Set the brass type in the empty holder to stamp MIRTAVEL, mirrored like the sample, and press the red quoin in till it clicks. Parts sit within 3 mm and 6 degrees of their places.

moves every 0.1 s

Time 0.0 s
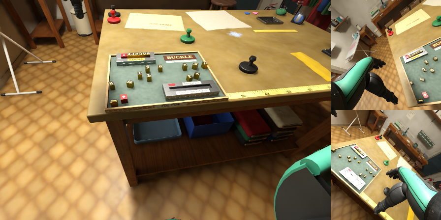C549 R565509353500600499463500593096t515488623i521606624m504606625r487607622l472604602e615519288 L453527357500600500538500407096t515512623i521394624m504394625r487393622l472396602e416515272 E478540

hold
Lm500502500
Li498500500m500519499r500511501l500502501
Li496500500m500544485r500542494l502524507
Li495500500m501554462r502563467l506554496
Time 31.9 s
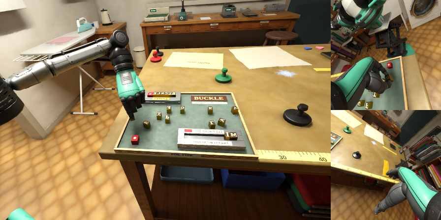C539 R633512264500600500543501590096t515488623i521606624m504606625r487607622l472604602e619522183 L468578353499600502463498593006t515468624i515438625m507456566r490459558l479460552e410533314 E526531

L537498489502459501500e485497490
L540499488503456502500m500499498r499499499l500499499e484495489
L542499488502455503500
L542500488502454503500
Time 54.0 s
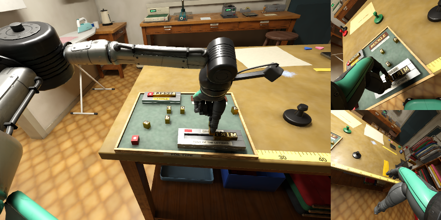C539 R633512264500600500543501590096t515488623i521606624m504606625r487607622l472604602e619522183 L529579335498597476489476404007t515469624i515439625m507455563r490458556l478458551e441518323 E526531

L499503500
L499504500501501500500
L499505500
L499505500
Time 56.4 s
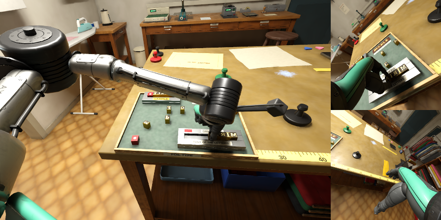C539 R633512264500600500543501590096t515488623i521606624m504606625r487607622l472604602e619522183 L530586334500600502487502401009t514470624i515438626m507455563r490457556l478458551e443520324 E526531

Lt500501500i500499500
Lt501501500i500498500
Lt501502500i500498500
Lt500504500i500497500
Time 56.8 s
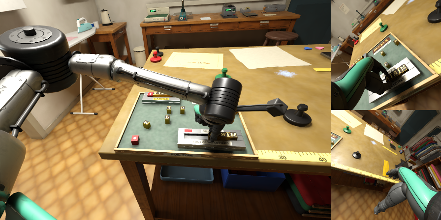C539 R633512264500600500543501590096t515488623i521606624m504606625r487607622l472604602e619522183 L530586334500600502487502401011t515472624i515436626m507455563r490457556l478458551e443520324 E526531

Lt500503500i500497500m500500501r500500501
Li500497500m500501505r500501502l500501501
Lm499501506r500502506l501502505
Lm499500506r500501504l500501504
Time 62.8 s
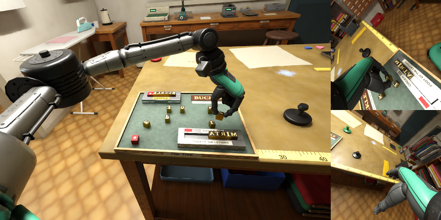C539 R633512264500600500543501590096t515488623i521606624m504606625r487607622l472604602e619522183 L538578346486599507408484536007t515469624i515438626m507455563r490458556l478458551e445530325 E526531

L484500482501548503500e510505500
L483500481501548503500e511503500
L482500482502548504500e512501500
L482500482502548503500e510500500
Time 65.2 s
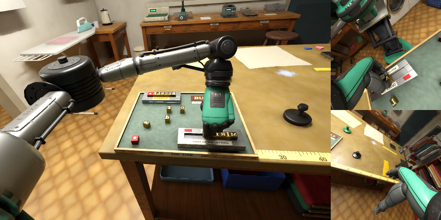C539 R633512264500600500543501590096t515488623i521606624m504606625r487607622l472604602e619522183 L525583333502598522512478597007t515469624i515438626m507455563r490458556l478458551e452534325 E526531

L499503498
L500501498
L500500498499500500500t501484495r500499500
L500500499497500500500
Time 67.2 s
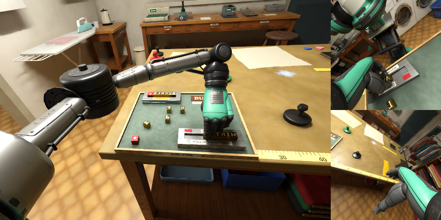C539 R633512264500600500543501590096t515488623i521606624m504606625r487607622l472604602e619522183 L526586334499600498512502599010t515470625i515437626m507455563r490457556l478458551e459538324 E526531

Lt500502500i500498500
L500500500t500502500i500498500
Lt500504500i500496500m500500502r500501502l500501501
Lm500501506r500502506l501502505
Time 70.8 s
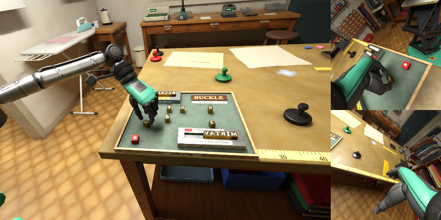C539 R633511264500600500543501590096t515488623i521606624m504606625r487607622l472604602e619522183 L478586353499600500417499556016t515475625i515431626m506457574r490460566l479461560e404537309 E526531

L500508500
L500505500
L500502500
hold
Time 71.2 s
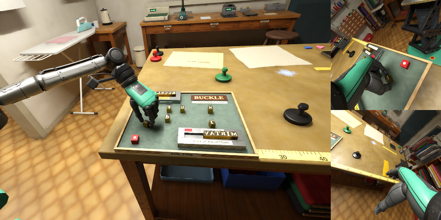C539 R633511264500600500543501590096t515488623i521606624m504606625r487607622l472604602e619522183 L478589353499600500417499556016t515475625i515431626m506457574r490460566l479461560e404537309 E526531

hold
Lt500496500i500505500
Lt500494500i500507500
Lt500494500i500507500
Lt500495500i500507500
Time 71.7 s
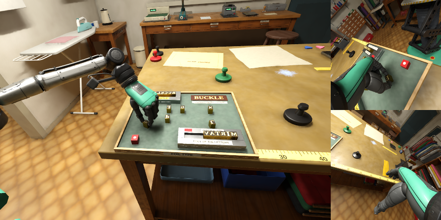C539 R633511264500600500543501590096t515488623i521606624m504606625r487607622l472604602e619522183 L478589353500600500417499556009t515471625i515437626m506457574r490460566l479461560e404537309 E526531

Lt500497499i500506499
Lt501490497i502511496m500500498r500500498l500500498
Lt502484494i503517493m500500497r500500497
Lt502481494i503517493m500500497l501500497
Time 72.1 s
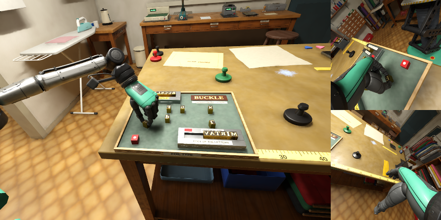C539 R633511264500600500543501590096t515488623i521606624m504606625r487607622l472604602e619522183 L478589353500600500417499556007t515470624i516440625m506457572r490460564l478461558e404537309 E526531

L500499500m500500497r500500497
L500494500i503516494m500500497r500500497l501499498
L500488500m500500497r500500497l500500498
L500482499500499500500
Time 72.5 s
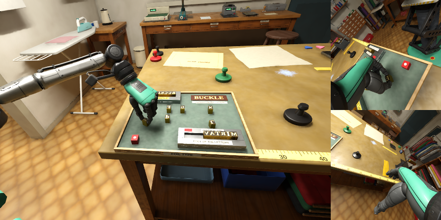C539 R633511264500600500543501590096t515488623i521606624m504606625r487607622l472604602e619522183 L478585353500600500417499556007t515470624i516440625m506456568r490460560l479460555e404537309 E526531

L502478498500496500500m500500497r500500497l500500498
L508480497500490501500
L514485494501482502500m500500497r500499497l500499498e494492495
L521492492501472503500
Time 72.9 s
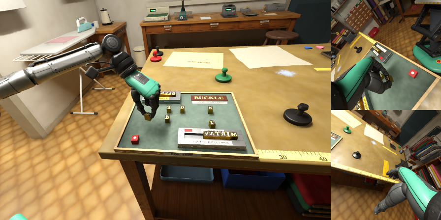C539 R633512264500600500543501590096t515488623i521606624m504606625r487607622l472604602e619522183 L482578352497600501408497538007t515470624i516440625m506456565r491459557l479460553e402535308 E526531

L526497489501464504500m500499498l500499498
L530500488501460505500m500499498r499499499
L531499488500458505500
L532499488499457504500
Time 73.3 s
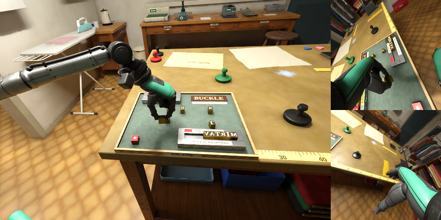C539 R633512264500600500543501590096t515488623i521606624m504606625r487607622l472604602e619522183 L493578347490599498401490488007t515470624i516440625m506455563r490458556l478459551e401534307 E526531

L532500488499457504500r500498499l500499500e515493513
L532500488498457504500
L531499489497457504500
L530499490496457504500
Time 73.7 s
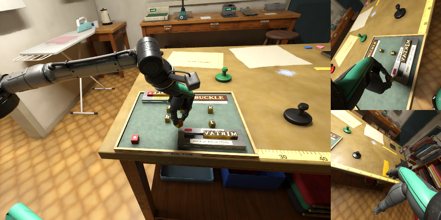C539 R633511264500600500543500590096t515488623i521606624m504606625r487607622l472604602e619522183 L508578341488598487434482427007t515470624i516440625m506455563r490457556l478458551e410530314 E526531

L529500490496458503500
L527501490497462502500e543492518
L523501492497467502500
L516501494497476501500
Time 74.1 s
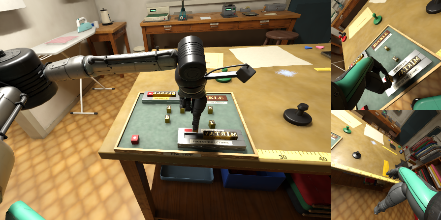C539 R633511264500600500543500590096t515488623i521606624m504606625r487607622l472604602e619522183 L518578338494597478476477406007t515470624i516440625m506455563r490457556l478458551e428528322 E526531

L509502496498485500500
L504501498
hold
L499499500500500500500
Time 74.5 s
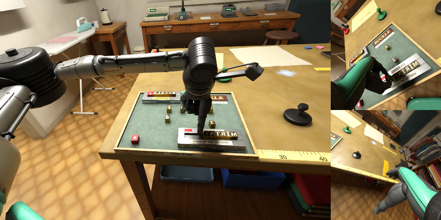C539 R633512264500600500543501590096t515488623i521606624m504606625r487607622l472604602e619522183 L521579336497597476489475404007t515470624i516440625m506455563r490457556l478458551e433528323 E526531

hold
L500499500
Lt503482494
hold
hold
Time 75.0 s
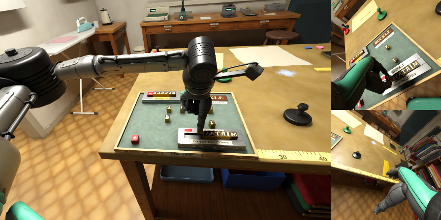C539 R633512264500600500543501590096t515488623i521606624m504606625r487607622l472604602e619522183 L521579336497597476489475404007t515469624i516439626m506455563r490457556l478458551e433528323 E526531

L500501499500499500500
L500503499500498501500
L501505499501498502500
L501505500501498502500
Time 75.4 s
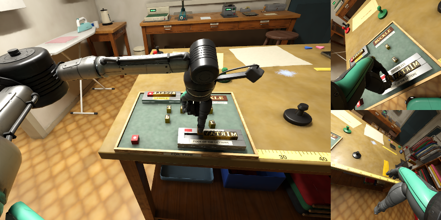C539 R633511264500600500543501590096t515488623i521606624m504606625r487607622l472604602e619522183 L521580336497597476491475403007t516469624i516439626m506455563r490457556l478458551e434528323 E526531

L501505500
L500505500
L500505500
L500505500
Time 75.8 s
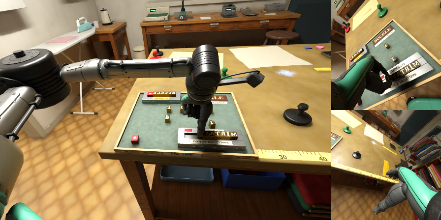C539 R633512264500600500543501590096t515488623i521606624m504606625r487607622l472604602e619522183 L521582336496597476493476403007t516469624i516439626m506455563r490457556l478458551e435529324 E526531

L500503501
L500501502
hold
L500500500502500499500
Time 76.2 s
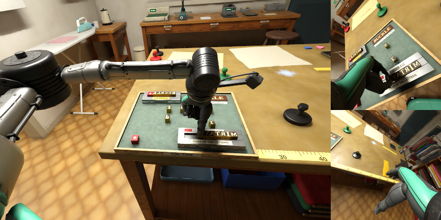C539 R633512264500600500543501590096t515488623i521606624m504606625r487607622l472604602e619522183 L521583337496597476493476403007t516469624i516439626m506455563r490457556l478458551e435530324 E526531

L500501498508500499500
L499502496513500499500
L500503495515500499500
L500504495514500498500e502497500
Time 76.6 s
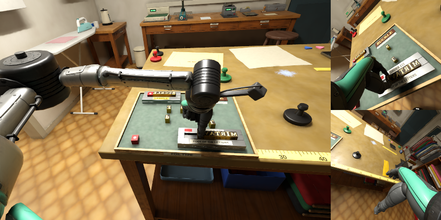C539 R633512264500600500543500590096t515488623i521606624m504606625r487607622l472604602e619522183 L521584336497599489492489401007t515470624i516439625m506455563r490457556l478458551e435530324 E526531

L501504496509500499500
L502503498
hold
L501500500
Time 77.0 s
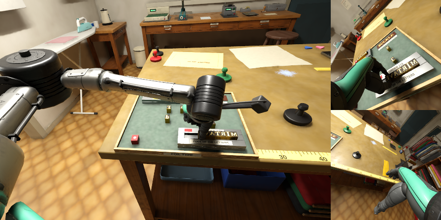C539 R633512264500600500543501590096t515488623i521606624m504606625r487607622l472604602e619522183 L522586335498600500492500400007t515469624i516439625m506455563r490457556l478458551e436529324 E526531

hold
hold
Lt503484495i502515495
Lt501493498i500507498
Lt500501500i500499500
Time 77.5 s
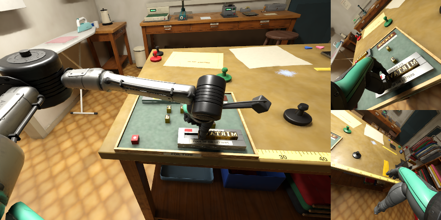C539 R633511264500600500543501590096t515488623i521606624m504606625r487607622l472604602e619522183 L522586335498600500492500400008t515470624i516439626m506455563r490457556l478458551e436529324 E526531

Lt500501500
Lt500501500i500499500
Lt500502500i500498500
hold
hold
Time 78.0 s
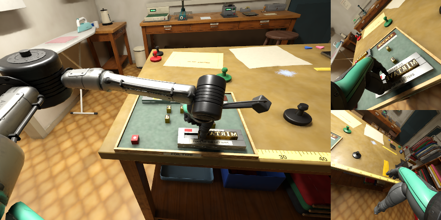C539 R633511264500600500543501590096t515488623i521606624m504606625r487607622l472604602e619522183 L522586335498600500492500400012t515472624i516436626m506455563r490457556l478458551e436529324 E526531

Li500498500m500500503r500502504l501502502
L500497500i499498500m500502507l500501503
L500493500m500503505r500502507l501502505
L501488502500499499500m500500506r500500504l500501504
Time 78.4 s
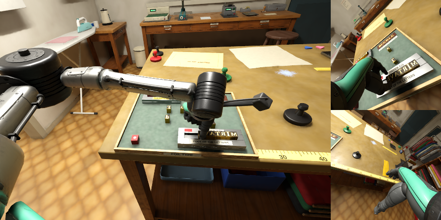C539 R633512264500600500543501590096t515488623i521606624m504606625r487607622l472604602e619522183 L522584335498600500492500400012t515473624i515433626m507458569r490459562l478460555e436529324 E526531

L504486505500498499500m500499504r500500504
L513489513500494499500m500499504l500500502
L522495522500490499500r500500502
L525501525500489499500m500500502r500500502l501500502
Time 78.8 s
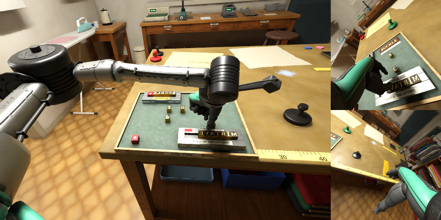C539 R633511264500600500543500590096t515488623i521606624m504606625r487607622l472604602e619522183 L529580342500600500503500400013t515473624i515433626m507457573r490459565l478460558e442528325 E526531

L522506522500490499500
L514507515501493499500r500501501e520500500
L506506507l500501501e510499500
L502503502501499500500
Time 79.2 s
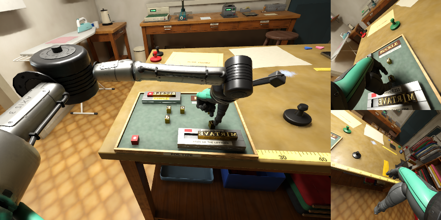C539 R633512264500600500543501590096t515488623i521606624m504606625r487607622l472604602e619522183 L534583348500600500511500401013t515473624i515433626m507457574r490460566l479461559e450528325 E526531

hold
hold
hold
hold
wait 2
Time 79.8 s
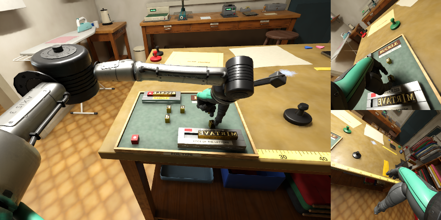C539 R633511264500600500543500590096t515488623i521606624m504606625r487607622l472604602e619522183 L534583348500600500511500401013t515473624i515433626m507457574r490460566l479461560e451528325 E526531

L499504502
L498508504499501500500
L498510503
L499510501
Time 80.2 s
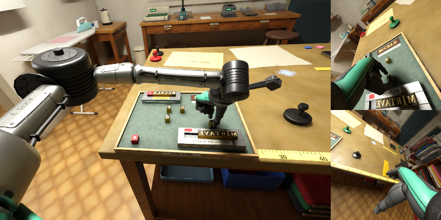C539 R633511264500600500543501590096t515488623i521606624m504606625r487607622l472604602e619522183 L533586349500600499511499401013t515473624i515433626m507457574r490460566l479461560e450530325 E526531

L500508500
L500505499
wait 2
L500500500
hold
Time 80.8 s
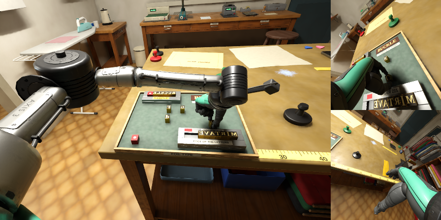C539 R633511264500600500543501590096t515488623i521606624m504606625r487607622l472604602e619522183 L534588349500600499511499401012t515472624i515433626m507457574r490460566l479461560e450531325 E526531

Lt500499501i500504500
Lt500496500i500507499
Lt500495500i501507499
Lt500495500i500501500
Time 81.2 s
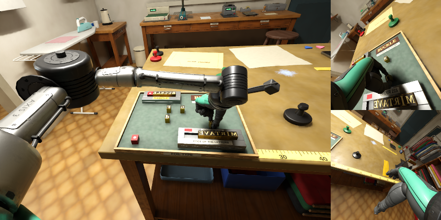C539 R633511264500600500543501590096t515488623i521606624m504606625r487607622l472604602e619522183 L534588349500600499511499401008t515470625i515437626m507457574r490460566l479461560e450531325 E526531

Lt501494498i501506498m500500499l500500499
Lt501488496i502513496m500500497r500500497l501500498
L500499500t501484494i503519493l501499497
L500494500i503518494m500500497r500500497
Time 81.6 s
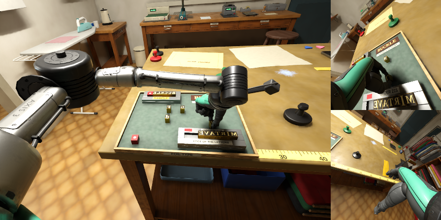C539 R633511264500600500543501590096t515488623i521606624m504606625r487607622l472604602e619522183 L534588349500600499511499401006t515469624i515438625m507457572r490460564l479461558e450531325 E526531

L500488500t502484495m500500497r500500497l501500497
L499482499500501500500m500500497r500500497l500500498
L499478499500504500500m500500497r500500497l500500498
L498480498499512500500t502483495m500500497r500500497l500500498
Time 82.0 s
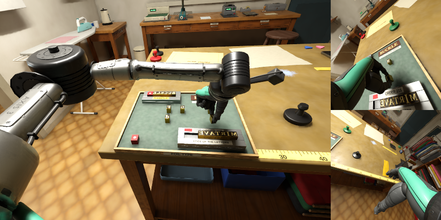C539 R633511264500600500543501590096t515488623i521606624m504606625r487607622l472604602e619522183 L533582348500600500508500400007t515469624i516439625m507457568r490460560l479461555e449528325 E526531

L496485497498521500500e477491498
L494492496498531500500m500500497r500499498l500499498
L493497494497540500500
L492500493497545501500
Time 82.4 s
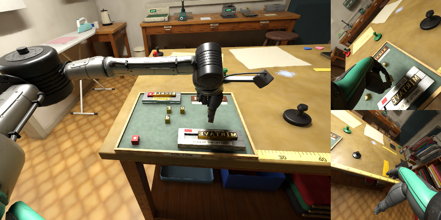C539 R633512264500600500543501590096t515488623i521606624m504606625r487607622l472604602e619522183 L531578346498600496457495410007t515469624i516439625m507456565r490459558l479460552e437528324 E526531

L492500493497547502500m500499498r499499499l500499499
L492500493497548502500e474502493
L492500493498547502500
L493499493498547502500r500499499l500499499
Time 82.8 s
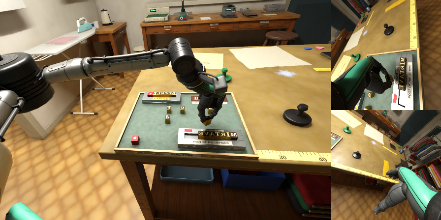C539 R633512264500600500543501590096t515488623i521606624m504606625r487607622l472604602e619522183 L528578344492600496413491451007t515469624i516439625m507455563r490458557l478459552e426529321 E526531

L493499492498548503500
L493500492499548503500
L492500492500548503500
L492500492501548503500e516504505
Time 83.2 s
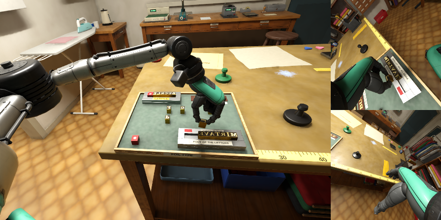C539 R633512264500600500543501590096t515488623i521606624m504606625r487607622l472604602e619522183 L524578340486599503403486519007t515469624i516439625m507455563r490458556l478458551e428533322 E526531

L492500492502548503500e518501505
L492500492502548503500e521501505
L491499491503547503500e520500504
L491500491503547503500e521499504
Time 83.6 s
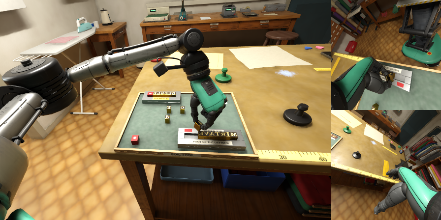C539 R633512264500600500543500590096t515488623i521606624m504606625r487607622l472604602e619522183 L520578337490598517446480582007t515469624i516439625m507455563r490458556l478458551e436533324 E526531

L490500492503547502500e518499503
L491501493503543502500e514499502
L493501494503537501500e510498501
L495501496503526501500
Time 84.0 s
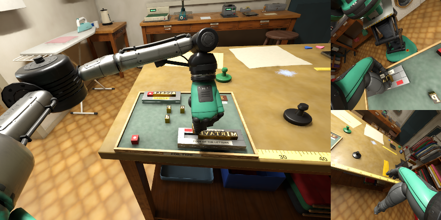C539 R633511264500600500543501590096t515488623i521606624m504606625r487607622l472604602e619522183 L517578334501597524502476597007t515469624i516439625m507455563r490458556l478458551e442533325 E526531

L496500498502516501500
hold
L500500499500502500500
hold
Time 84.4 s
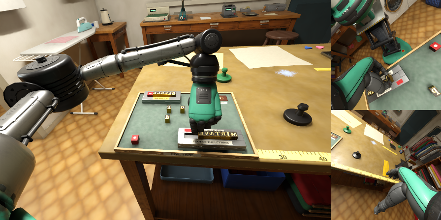C539 R633512264500600500543501590096t515488623i521606624m504606625r487607622l472604602e619522183 L517579334503597525511475596007t515469624i516439625m507455563r490458556l478458551e443533325 E526531

L500500500
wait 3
L500500500
L500503500499499499500
L500505501498498498500
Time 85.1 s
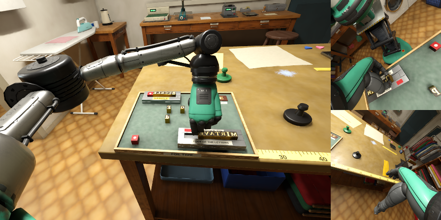C539 R633512264500600500543501590096t515488623i521606624m504606625r487607622l472604602e619522183 L517579334503597524511475596007t515469624i516439625m507455563r490458556l478458551e442533325 E526531

L499505501498498499500
L499505500
L500505500
L500505500
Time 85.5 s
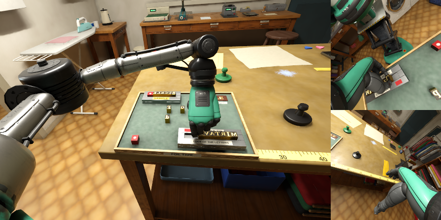C539 R633512264500600500543501590096t515488623i521606624m504606625r487607622l472604602e619522183 L517582334504597523509477597007t515469624i516439625m507455563r490458556l478458551e442535325 E526531

L500505499
L500503498
L499501498
L499500498499500500500
